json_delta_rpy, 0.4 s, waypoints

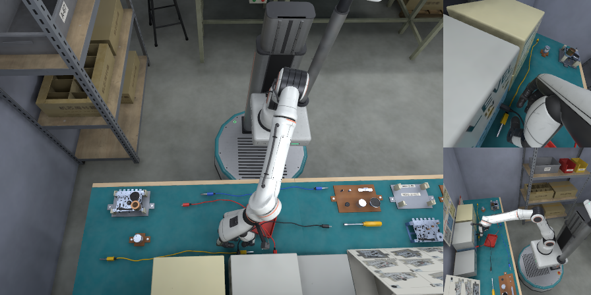R 706 -209 34, 26 24 -93, 4 -97 -24, 11, tips 24 44 155, 25 91 156, 9 61 104, -14 58 93, -31 57 83. Base. Camera 839 -291 1164, -44 1 -90, 0 100 1

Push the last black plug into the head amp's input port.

{"arm": {"position": {"x": -52.7, "y": -1.7, "z": 29.9}, "rotation": {"roll": 0.1, "pitch": 0.2, "yaw": 0.0}, "thumb": {"thumb_x": 0.0, "thumb_y": -0.3, "thumb_z": 0.1}, "index": {"index_x": 0.0, "index_y": -0.7, "index_z": 0.1}, "middle": {"middle_x": -0.2, "middle_y": 0.1, "middle_z": 0.4}, "ring": {"ring_x": 0.0, "ring_y": -1.0, "ring_z": 1.1}, "little": {"little_x": 1.0, "little_y": -1.0, "little_z": 1.4}}, "base": {"forward": -0.4, "left": -0.1, "turn_left": 0.0}}
